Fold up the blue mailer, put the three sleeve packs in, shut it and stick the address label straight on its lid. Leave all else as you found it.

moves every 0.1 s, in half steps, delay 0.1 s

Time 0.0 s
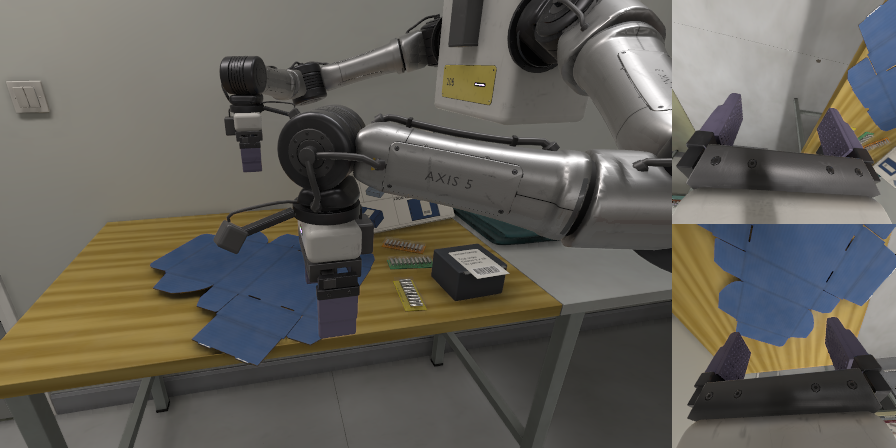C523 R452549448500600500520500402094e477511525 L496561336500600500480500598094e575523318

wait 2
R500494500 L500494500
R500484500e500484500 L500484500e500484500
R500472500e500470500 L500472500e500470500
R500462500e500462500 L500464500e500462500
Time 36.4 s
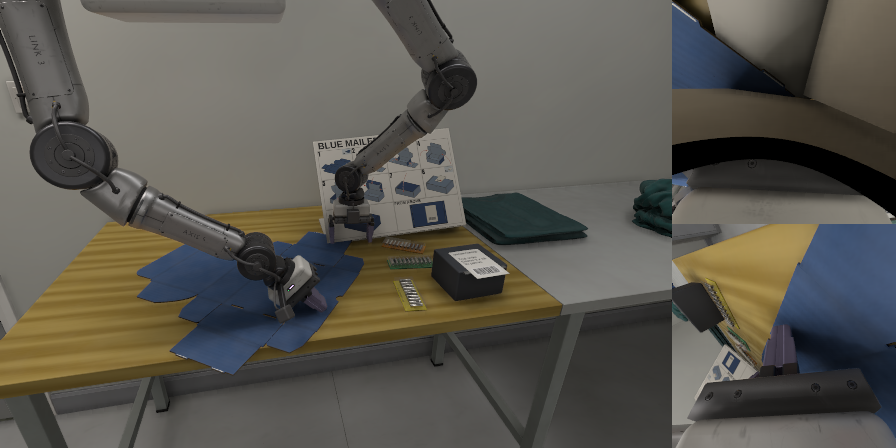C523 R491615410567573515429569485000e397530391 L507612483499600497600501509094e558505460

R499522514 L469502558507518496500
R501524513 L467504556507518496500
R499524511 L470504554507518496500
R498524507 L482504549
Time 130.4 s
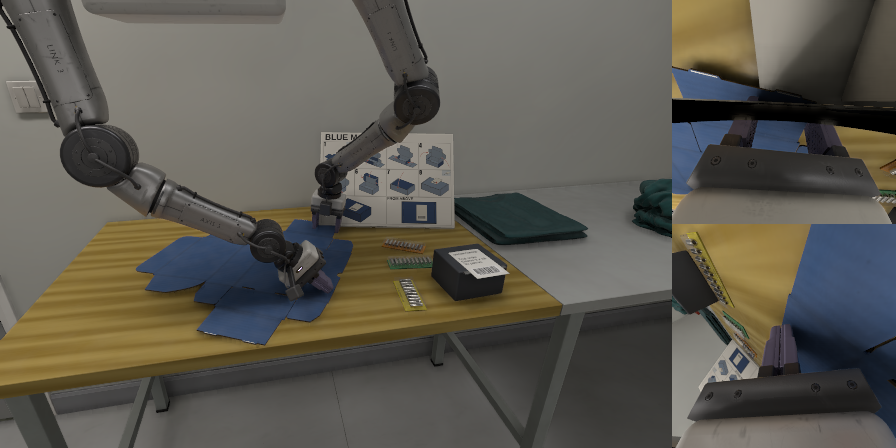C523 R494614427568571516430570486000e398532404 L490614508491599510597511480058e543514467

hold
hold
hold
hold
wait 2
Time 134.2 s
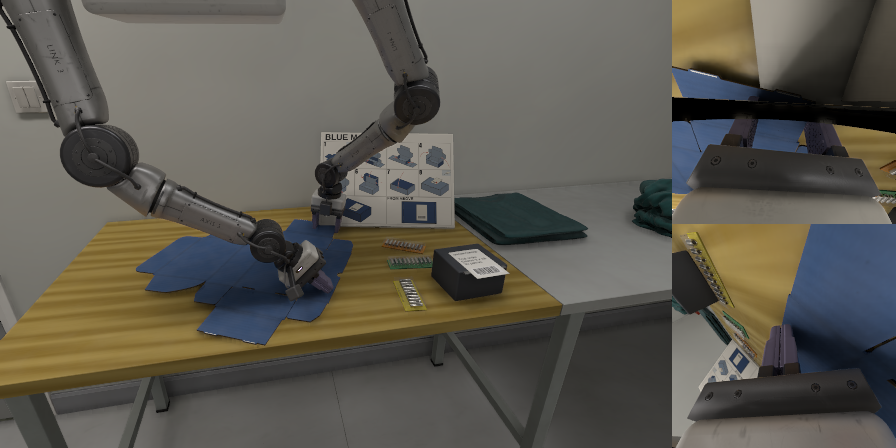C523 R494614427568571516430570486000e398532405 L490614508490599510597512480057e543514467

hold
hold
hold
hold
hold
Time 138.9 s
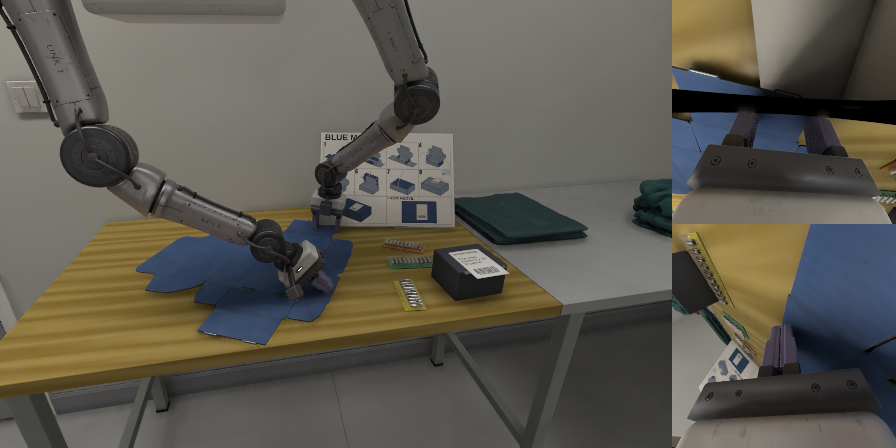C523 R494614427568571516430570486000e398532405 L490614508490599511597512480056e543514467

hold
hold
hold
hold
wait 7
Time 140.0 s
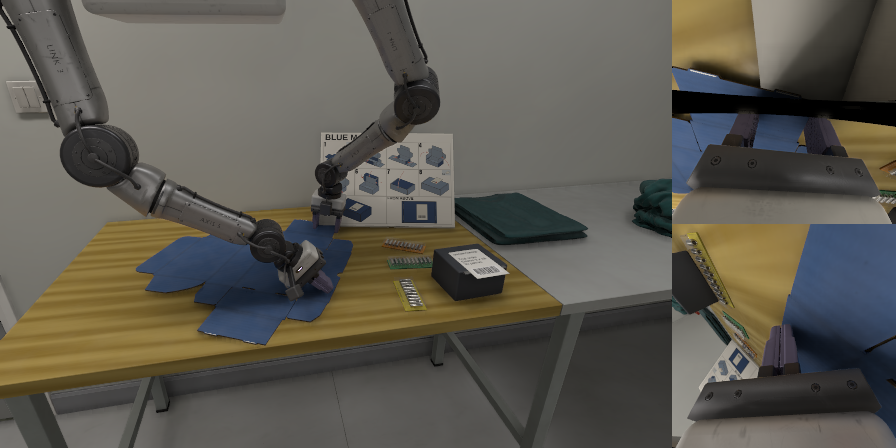C523 R494614426568571516430570486000e398532405 L490614508490599510597512481056e543514467

hold
hold
hold
hold
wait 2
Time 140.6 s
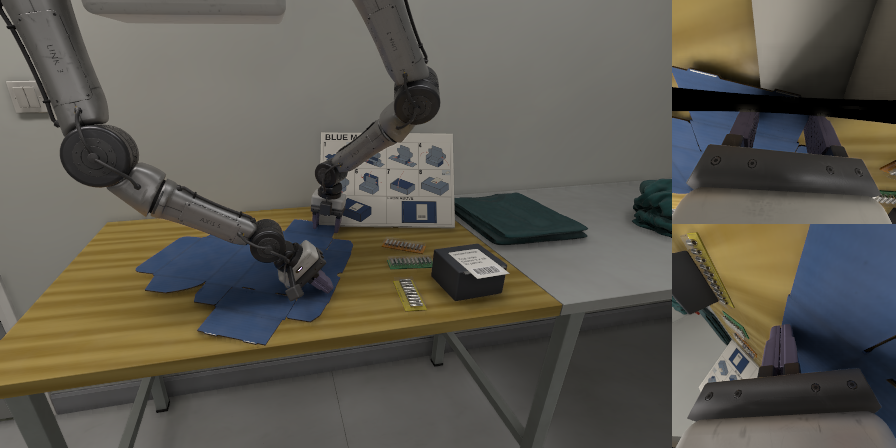C523 R494614426568571516430570486000e398532405 L490614508490599510597512481056e543514467

hold
hold
hold
hold
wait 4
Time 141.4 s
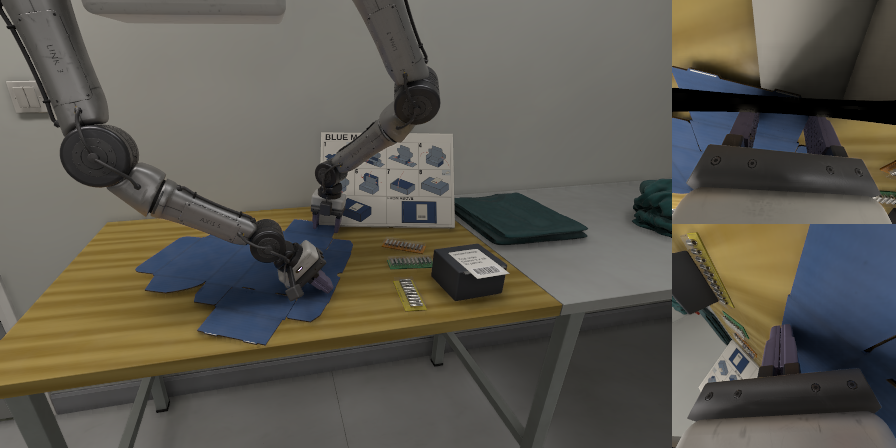C523 R494614426568571516430570486000e398532405 L490614508490599510597512481056e543514467

hold
hold
hold
hold
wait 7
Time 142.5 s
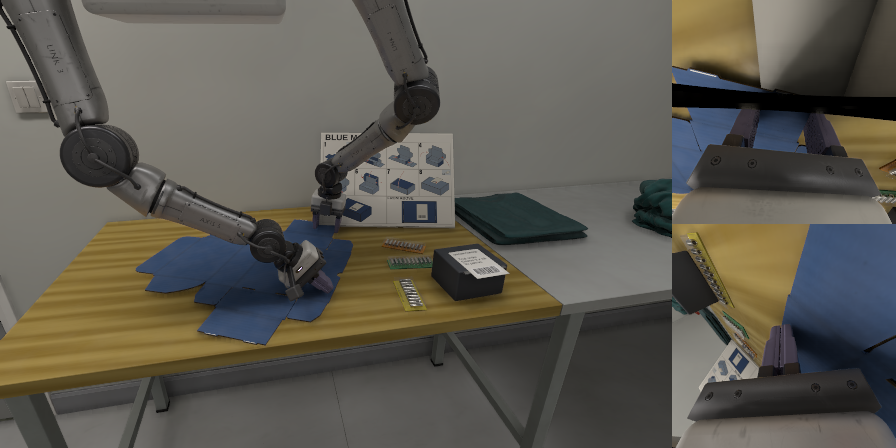C523 R494614426568571516430570486000e398532404 L490614508490599510597512481056e543514467

hold
hold
hold
hold
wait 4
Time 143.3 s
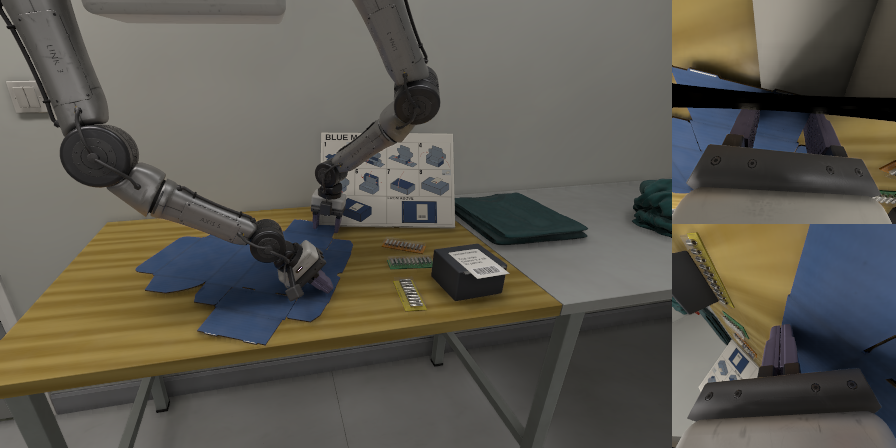C523 R494614426568571516430570486000e398532405 L490614508490599510597512481056e543514467

hold
hold
hold
hold
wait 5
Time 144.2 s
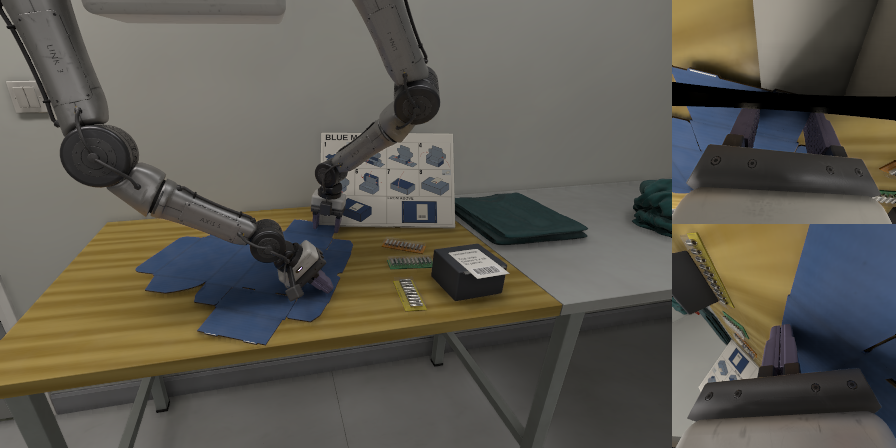C523 R494614426568571516430570486000e398532405 L490614508490599510597512481055e543514467

hold
hold
hold
hold
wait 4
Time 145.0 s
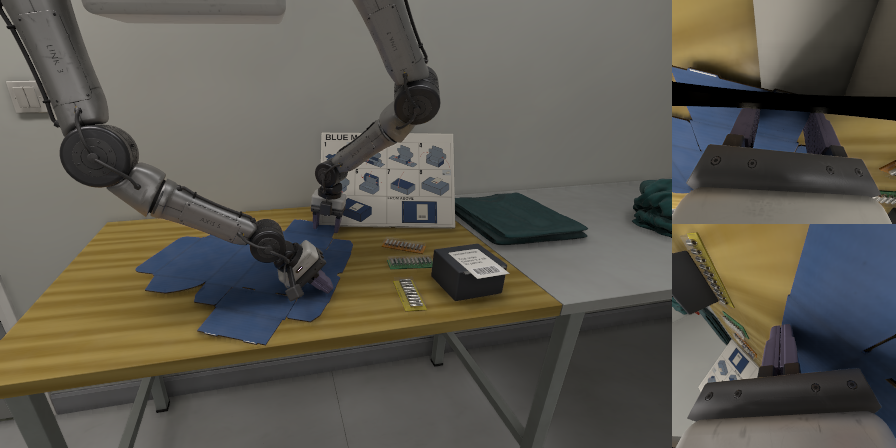C523 R494614426568571516430570486000e398532405 L490614508490599510597512481055e543514467

hold
hold
hold
hold
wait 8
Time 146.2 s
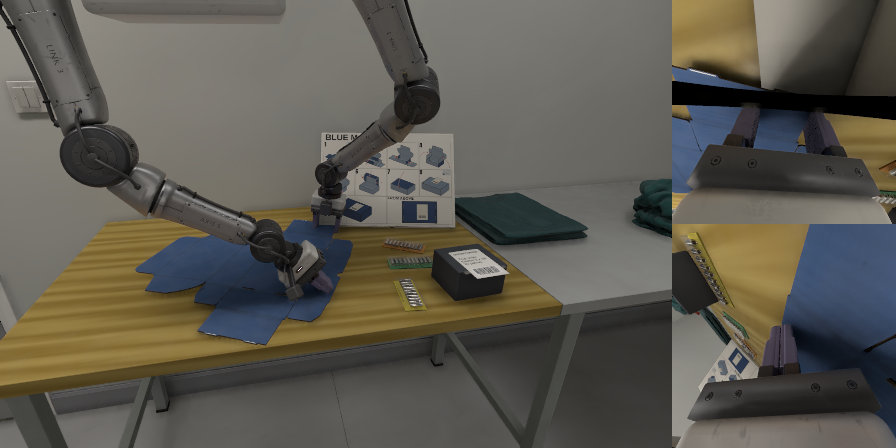C523 R494614426568571516430570486000e398532405 L490614508490599510597512481055e543514467

hold
hold
hold
hold
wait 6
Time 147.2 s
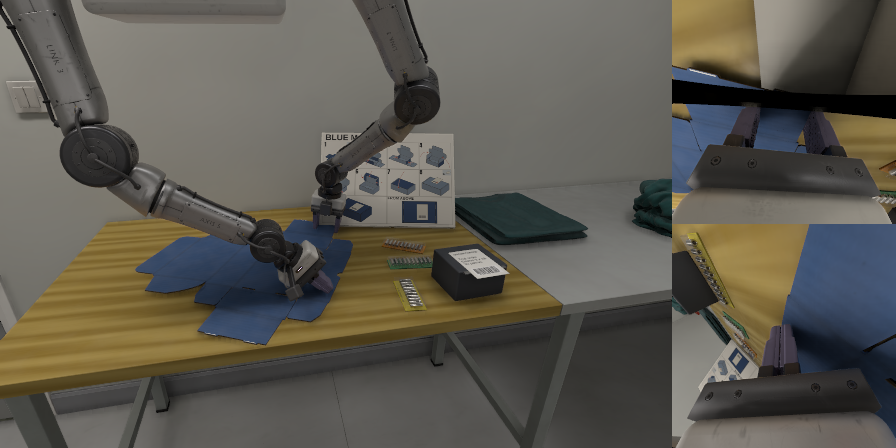C523 R494614426568571516430570486000e398532405 L490614508490599510597512481055e543514467

hold
hold
hold
hold
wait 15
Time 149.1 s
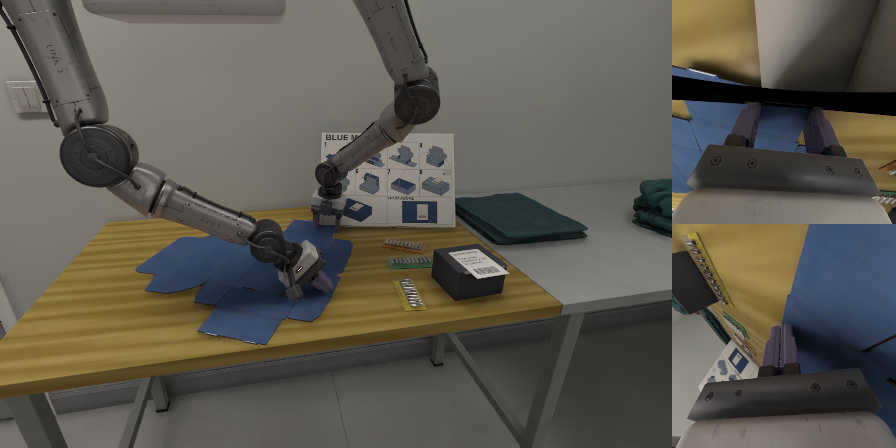C523 R494614426568571516430570486000e398532405 L490614508490599510597512481054e543514467

hold
hold
hold
hold
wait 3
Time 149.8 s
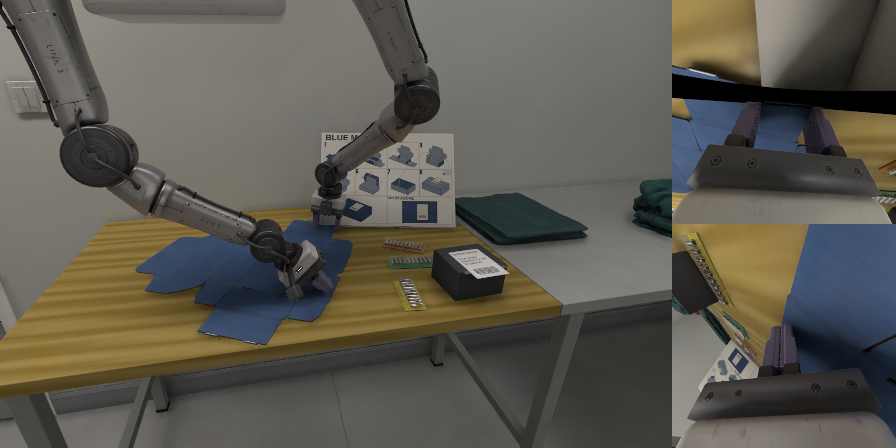C523 R494614426568571516430570486000e398532405 L490614508490599510597512481054e543514467

hold
hold
hold
hold
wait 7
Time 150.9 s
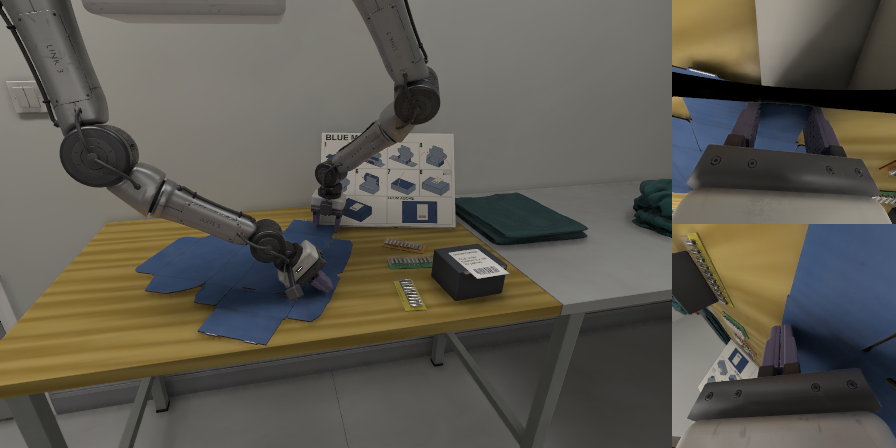C523 R494614426568571516430570486000e398532405 L490614508490599510597512481054e543514467

hold
hold
hold
hold
hold
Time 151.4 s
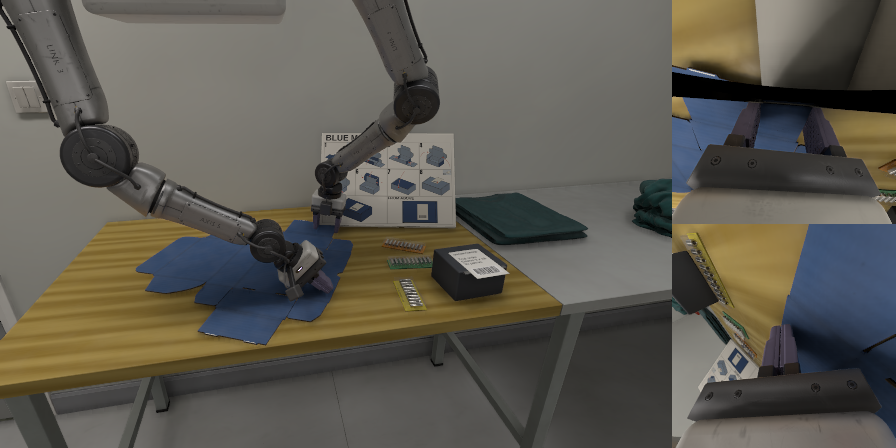C523 R494614426568571516430570486000e398532405 L490614508491599510597511481054e543514467

hold
hold
hold
hold
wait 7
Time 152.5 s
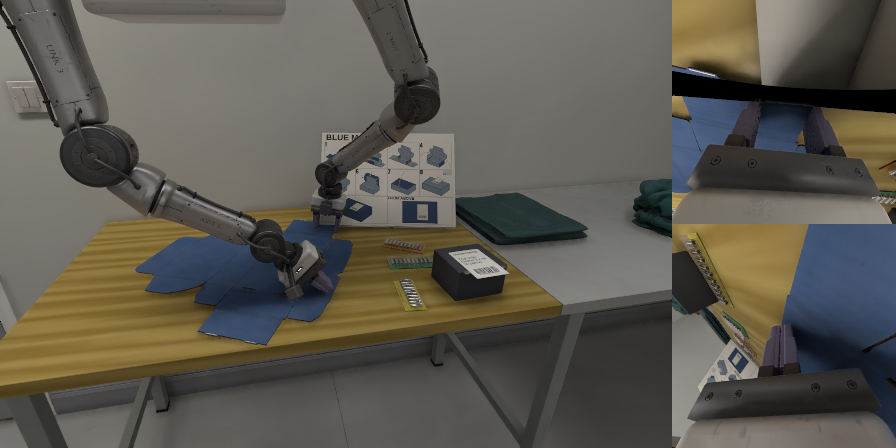C523 R494614426568571516430570486000e398532405 L490614508490599510597512481054e543514467

hold
hold
hold
hold
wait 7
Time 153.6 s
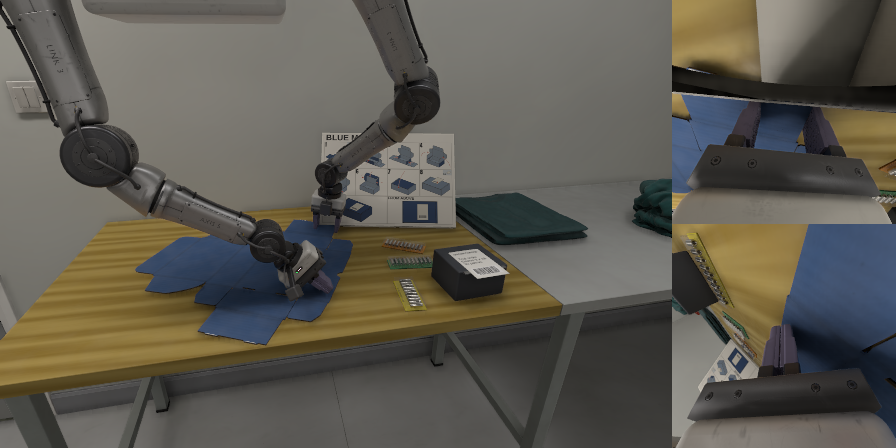C523 R494614426568571516430570486000e398532405 L490614508490599510597512481053e543514467

hold
hold
hold
hold
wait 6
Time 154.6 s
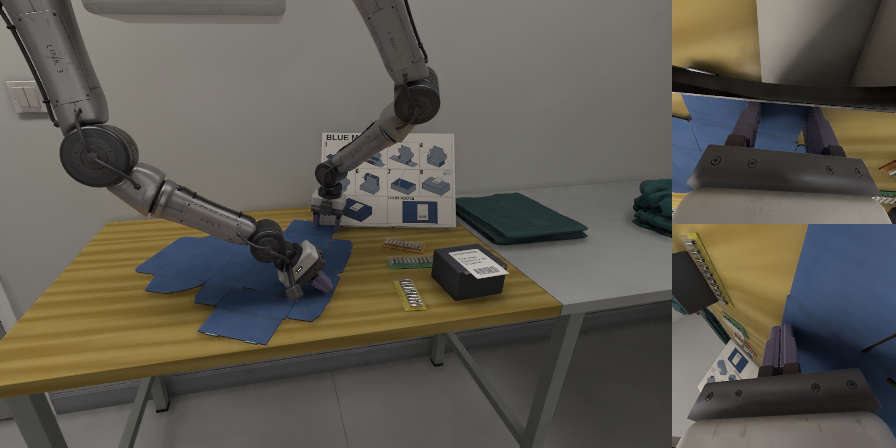C523 R494614426568571516430570486000e398532405 L490614508490599510597512481053e543514467

hold
hold
hold
hold
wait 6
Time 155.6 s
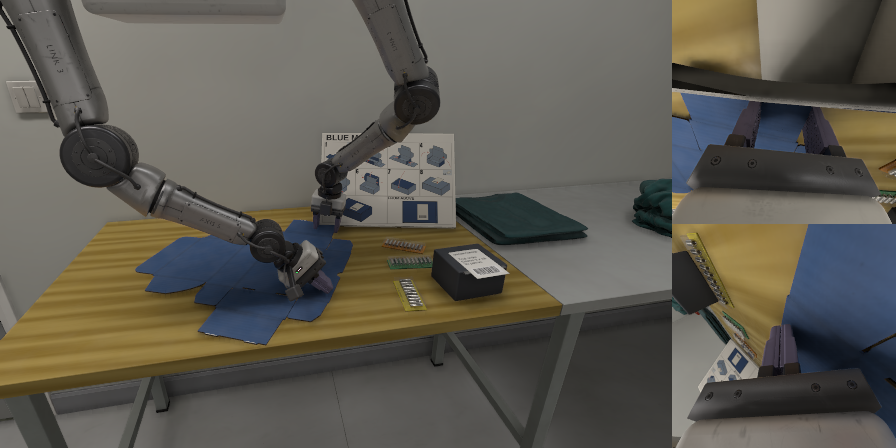C523 R494614426568571516430570486000e398532405 L490614508490599510598512481053e543514467

hold
hold
hold
hold
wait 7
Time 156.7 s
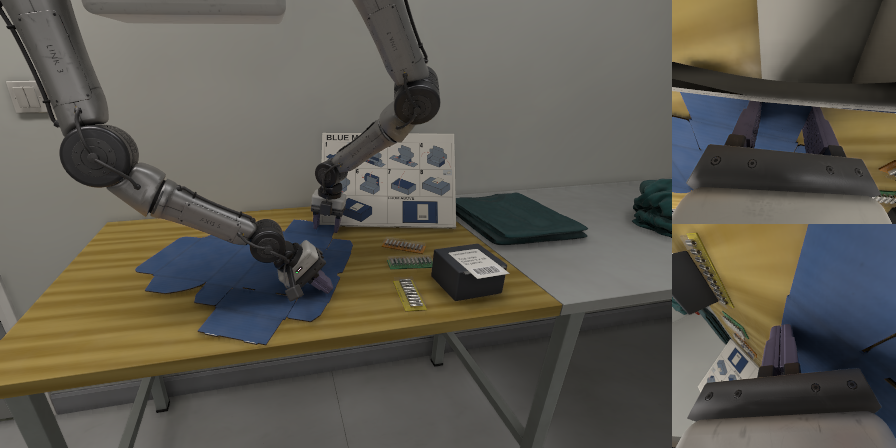C523 R494614426568571516430570486000e398532405 L490614508490599510597512481053e543514467

hold
hold
hold
hold
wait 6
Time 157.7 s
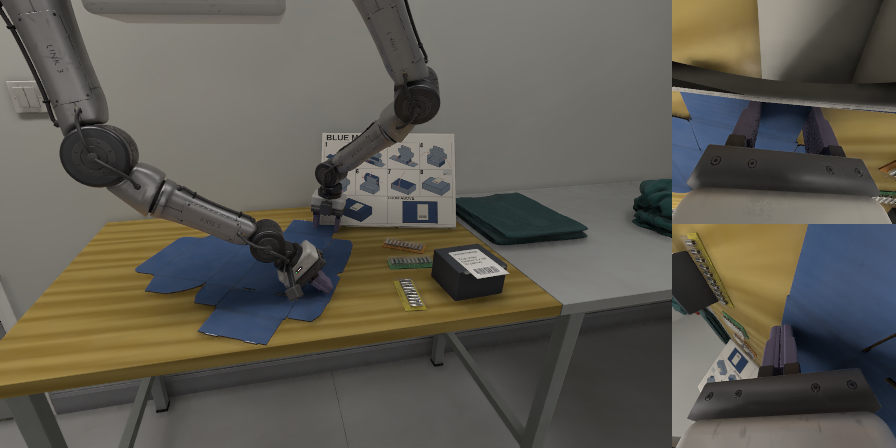C523 R494614426568572516430570486000e398532405 L490614508490599510598512481052e543514467

hold
hold
hold
hold
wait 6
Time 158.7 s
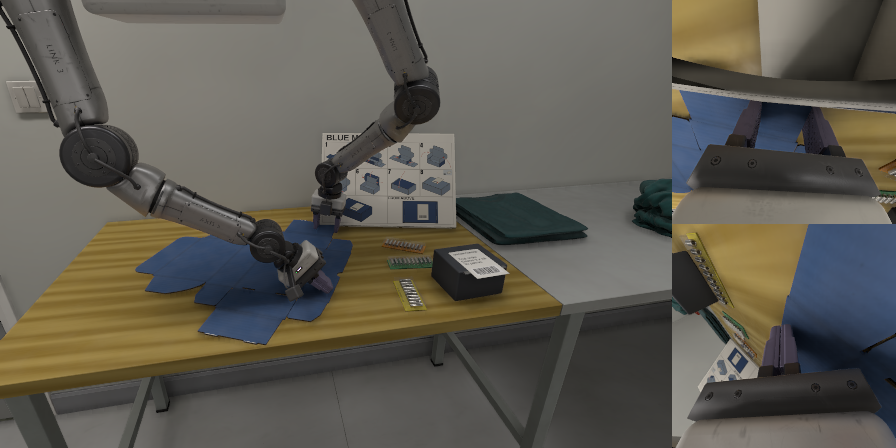C523 R494614426568572516430570486000e398532404 L490614508490599510598512481052e543514467

hold
hold
hold
hold
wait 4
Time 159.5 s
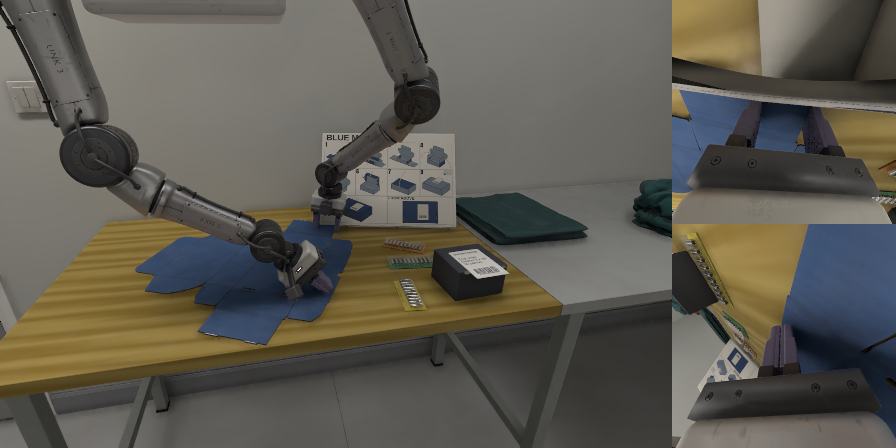C523 R494614426568572516430570486000e398532405 L490614508490599510597512481052e543514467

hold
hold
hold
hold
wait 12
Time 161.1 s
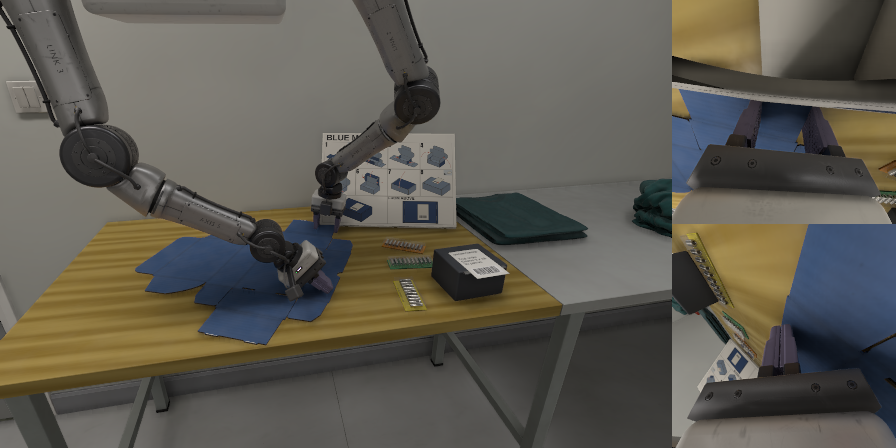C523 R494614426568572516430570486000e398532405 L490614508490599510598512481052e543514467

hold
hold
hold
hold
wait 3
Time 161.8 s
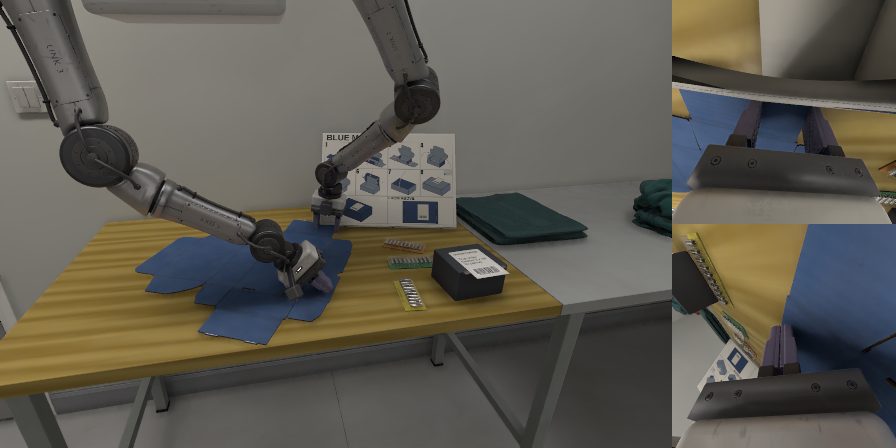C523 R494614426568572516430570486000e398532405 L490614508490599510598512481052e543514467

hold
hold
hold
hold
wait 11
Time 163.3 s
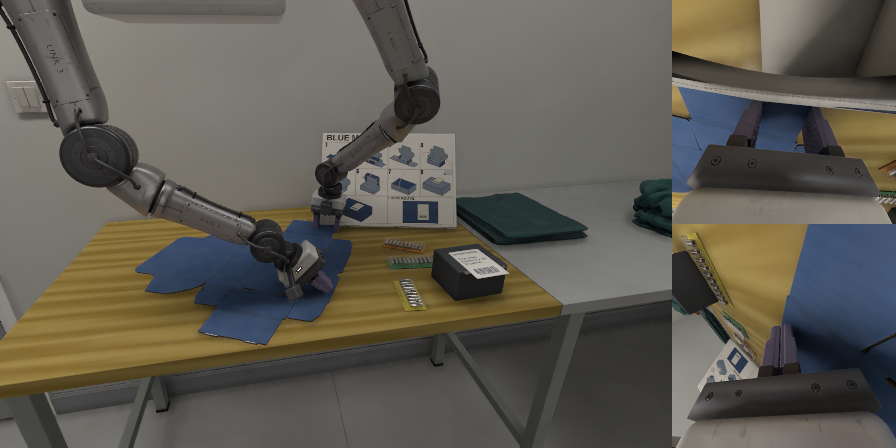C523 R494614426568572516430570486000e398532405 L490614508490599510598512481051e543514467

hold
hold
hold
hold
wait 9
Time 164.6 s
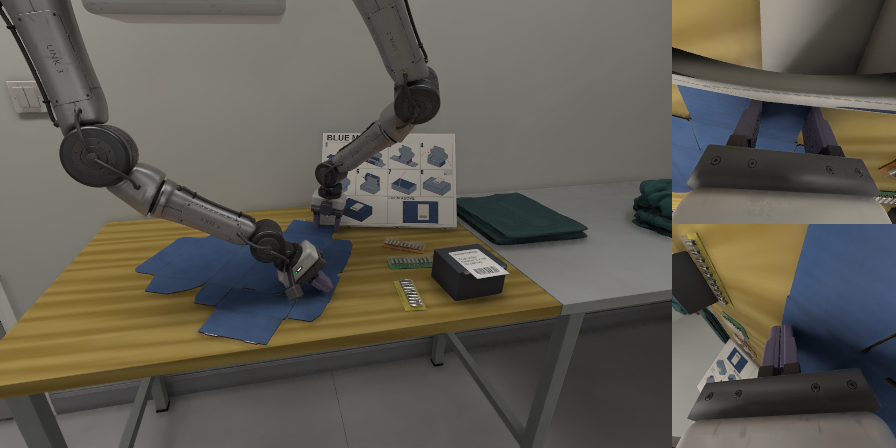C523 R494614426568572516430570486000e398532405 L490614508490599510598512481051e543514467

hold
hold
hold
hold
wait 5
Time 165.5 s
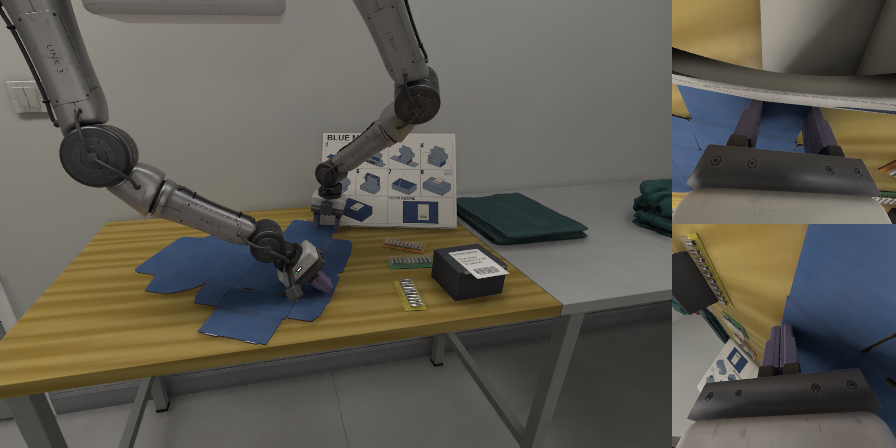C523 R494614426568572516430570486000e398532405 L490614508490599510598512481051e543514467

hold
hold
hold
hold
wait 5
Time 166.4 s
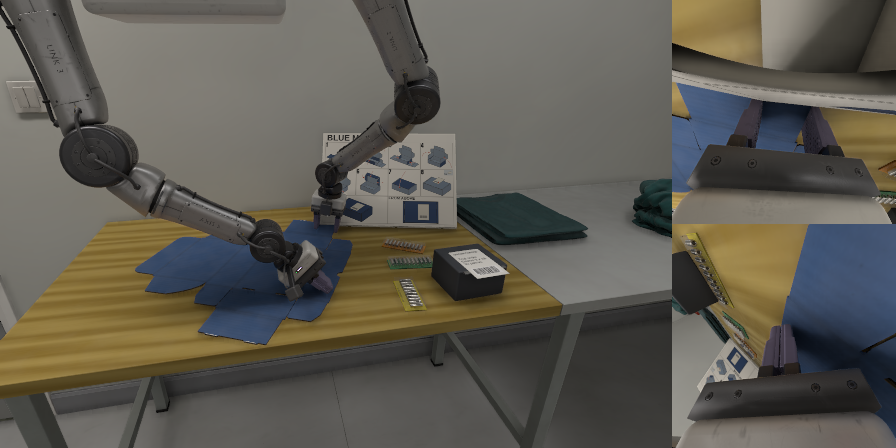C523 R494614426568572516430570486000e398532404 L490614508490599510598512481051e543514467

hold
hold
hold
hold
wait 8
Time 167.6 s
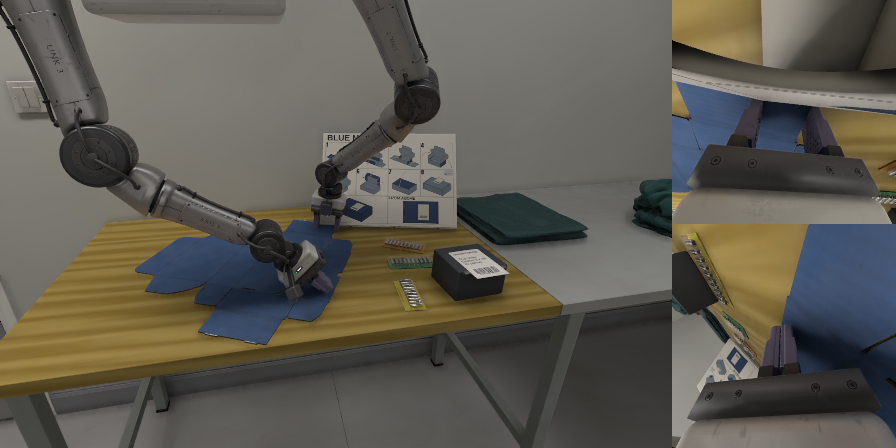C523 R494614426568572516430570486000e398532405 L490614508490599510598512481050e543514467

hold
hold
hold
hold
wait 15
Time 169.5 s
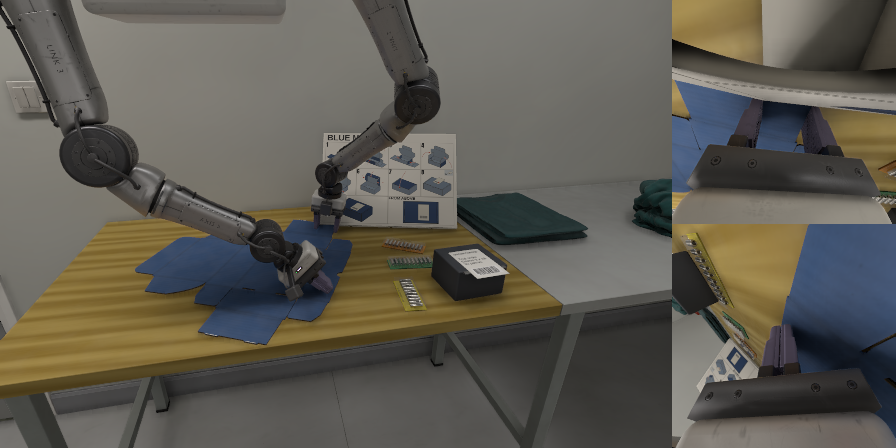C523 R494614426568572516430570486000e398532405 L490614508490599510598512481050e543514467

hold
hold
hold
hold
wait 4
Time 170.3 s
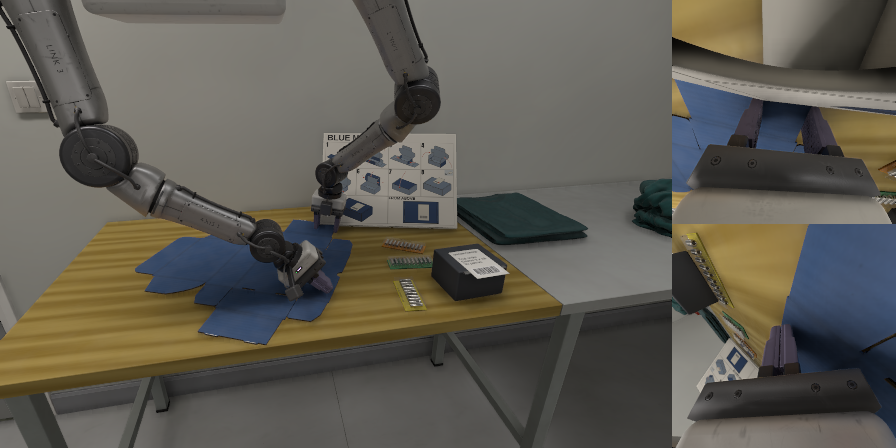C523 R494614426568572516430570486000e398532405 L490614508490599510598512481050e543514467

hold
hold
hold
hold
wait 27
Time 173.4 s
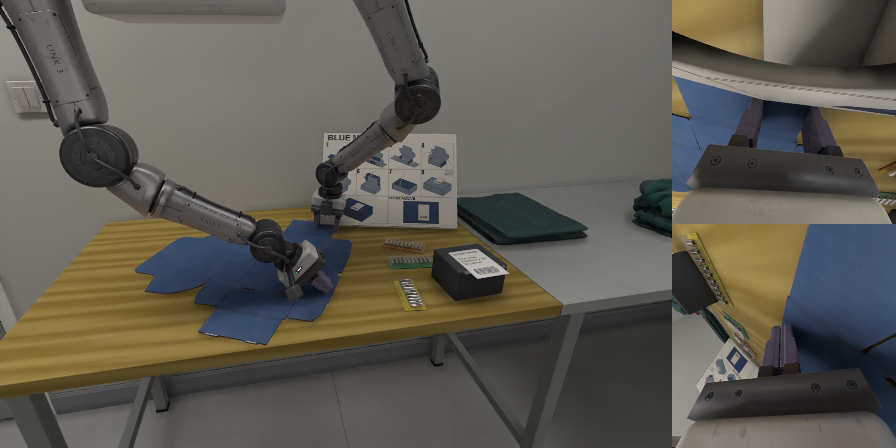C523 R494614426568572516430570486000e398532405 L490614508489599511598512482049e543514467

hold
hold
hold
hold
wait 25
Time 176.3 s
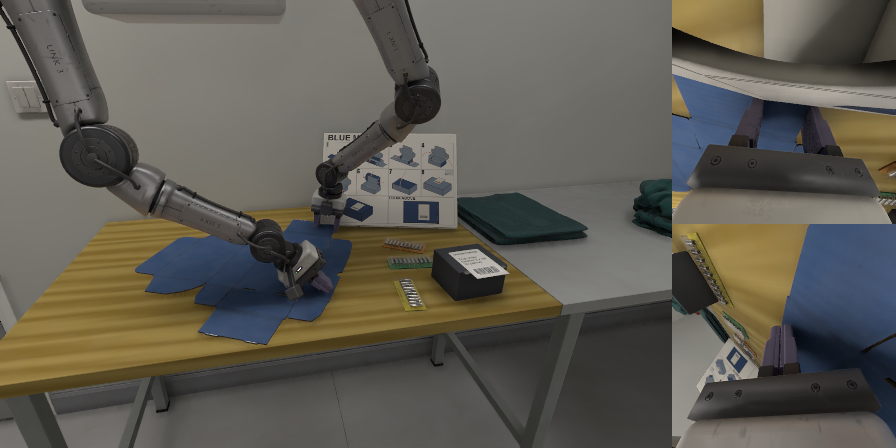C523 R494614426568572516430570486000e398532405 L490614508489599511597513482049e543514467

hold
hold
hold
hold
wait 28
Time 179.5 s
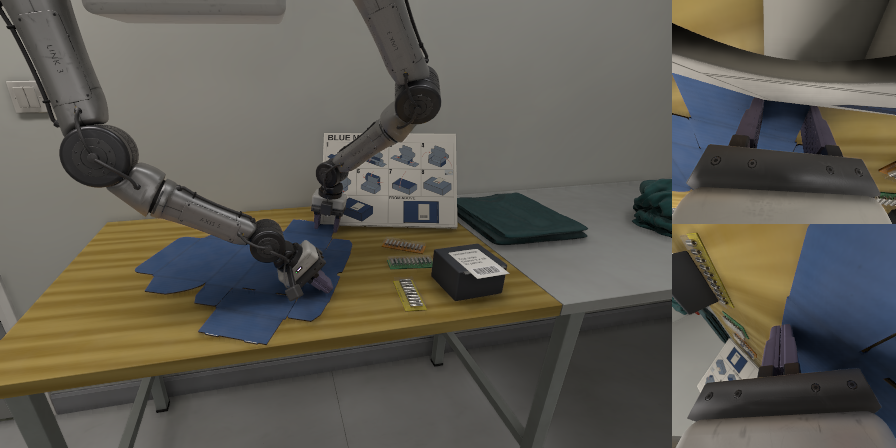C523 R494614426568572516430570486000e398532405 L490614508489599511597513482048e544514467

hold
hold
hold
hold
hold
L493502498
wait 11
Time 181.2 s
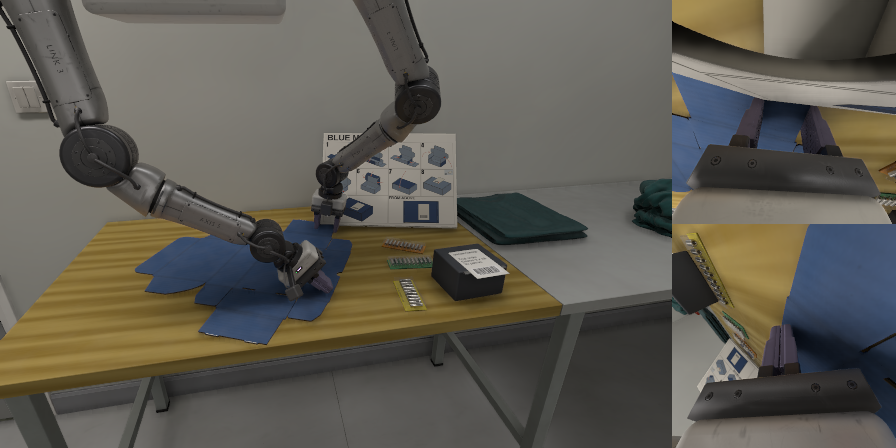C523 R494614426568572516430570486000e398532405 L490614508489599511597513482048e544514467

hold
hold
hold
hold
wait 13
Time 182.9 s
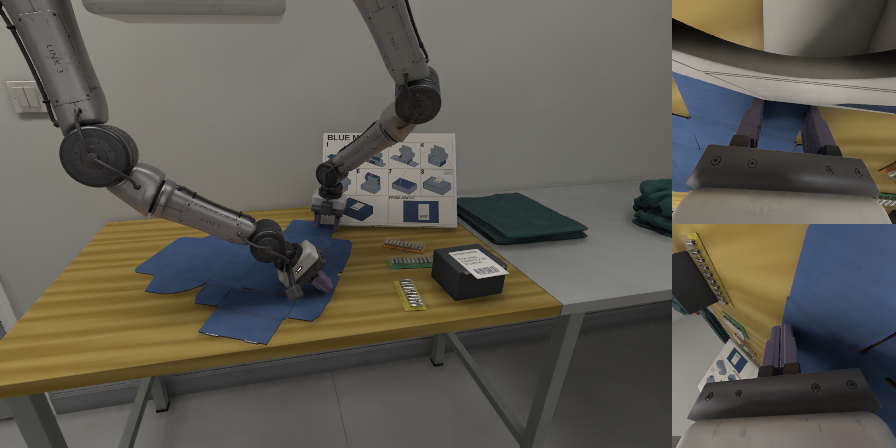C523 R494614426568572516430570486000e398532405 L490614508489599511597513482047e544514466

hold
hold
hold
hold
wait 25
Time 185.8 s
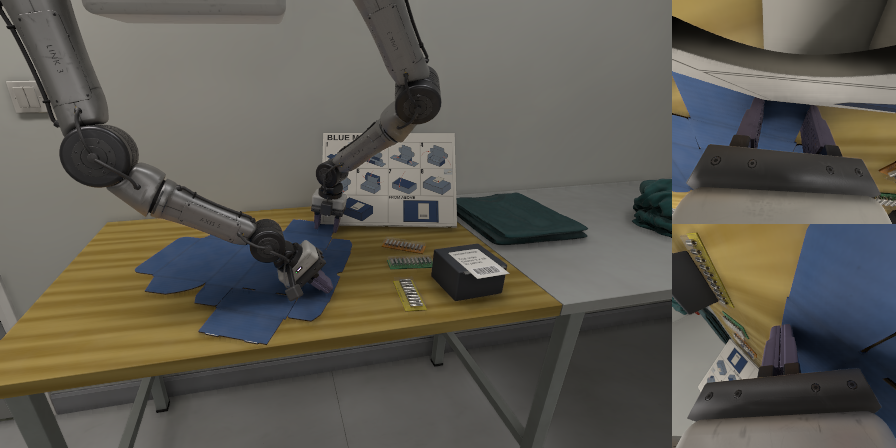C523 R494614426568572516430570486000e398532405 L490614508489599511597513482047e544514466

hold
hold
hold
hold
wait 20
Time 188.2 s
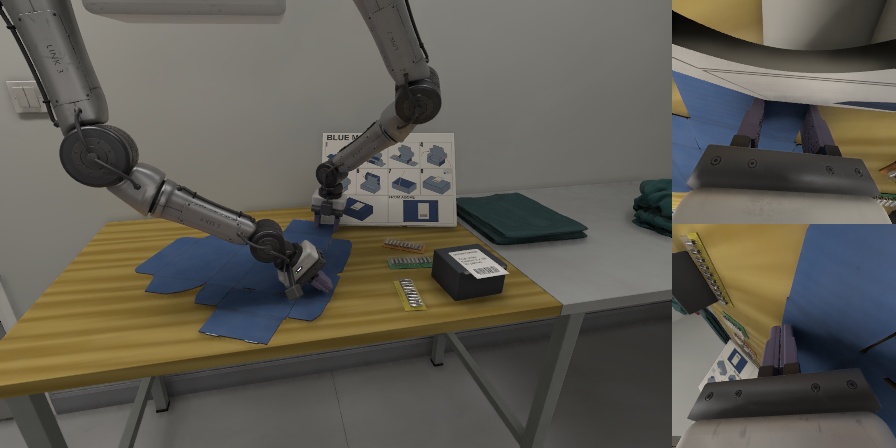C523 R494614426568572516430570486000e398532405 L490614508489599511597513482046e544514466

hold
hold
hold
hold
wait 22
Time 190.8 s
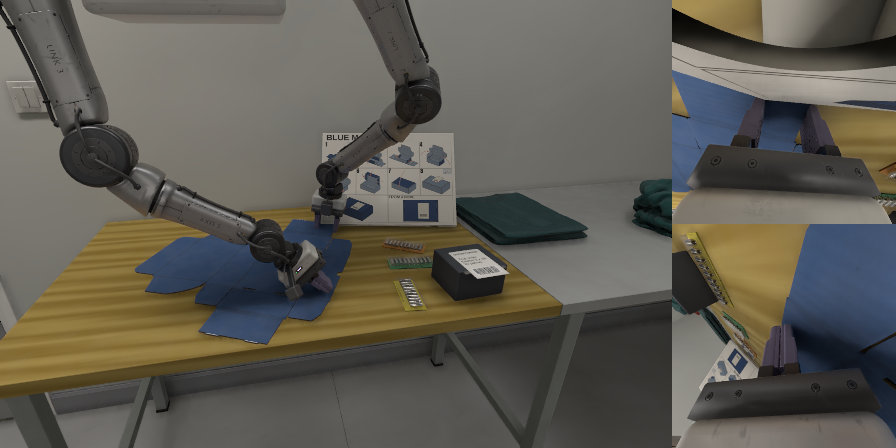C523 R494614427568572516430570486000e398532405 L490614508489599511597513482046e544514466

hold
hold
hold
hold
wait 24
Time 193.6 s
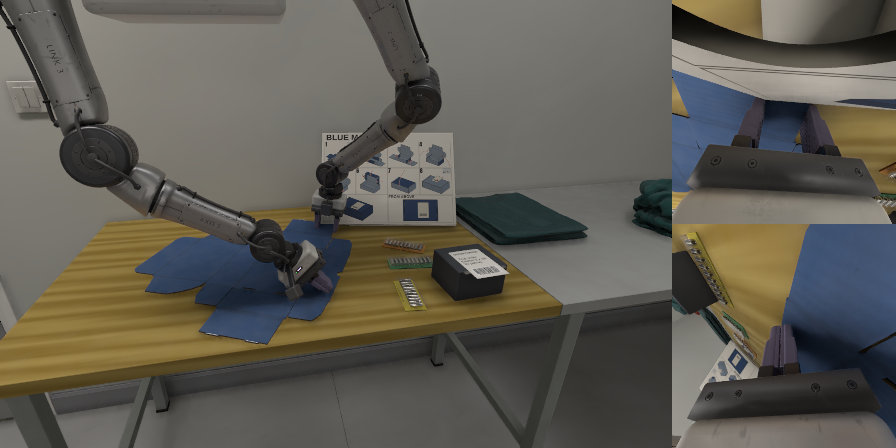C523 R494614427568572516430570486000e398532405 L490614508489599512597513482045e544514466

hold
hold
hold
hold
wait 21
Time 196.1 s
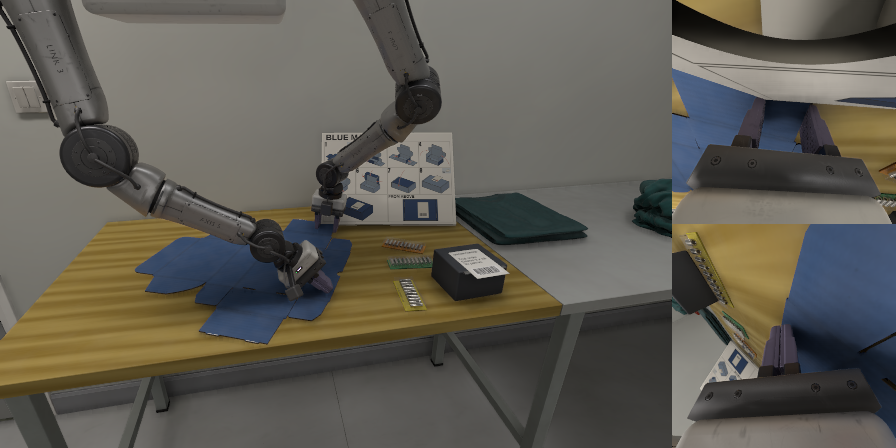C523 R494614427568572516430570486000e398532405 L490614508489599512597513482045e544514466

hold
hold
hold
hold
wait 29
